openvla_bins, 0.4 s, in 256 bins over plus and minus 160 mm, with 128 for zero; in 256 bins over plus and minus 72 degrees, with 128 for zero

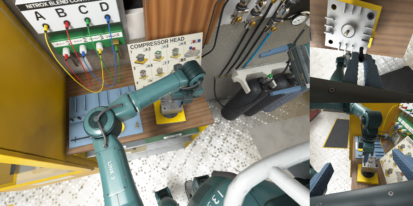R 348 -89 497, -95 24 20, -22 -97 11, 110. L 113 -5 690, -1 41 91, 99 -11 6, 12. Base. Camera 807, 0 -42 -91

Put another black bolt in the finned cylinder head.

128 128 128 128 128 128 255 128 130 135 129 129 128 18 128 128 128
